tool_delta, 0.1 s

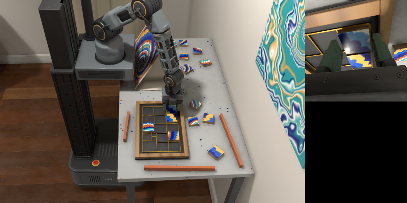R 106 1142 1086, 0 100 0, 100 0 2, 57. Base. Camera 2007, 1 71 70, 100 -1 0

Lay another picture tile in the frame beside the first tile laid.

R512507480501500509508 B500500500
